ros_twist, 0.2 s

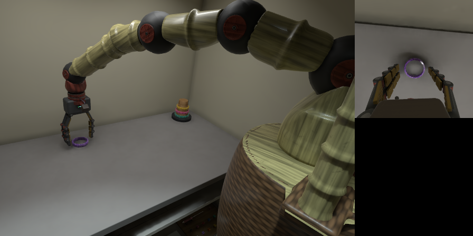R 821 209 894, 0 1 -100, 0 -100 -1, 87. Base. Camera -41 551 1432, 61 -67 -43, -69 -71 11

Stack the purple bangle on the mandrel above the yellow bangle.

twist: {linear: {x: 0.011, y: -0.008, z: -0.042}, angular: {x: -0.01, y: 0.01, z: 0.00}}
gripper: {position: 0.060}
cmd_vel: {linear: {x: 0.000, y: 0.000}, angular: {z: 0.00}}
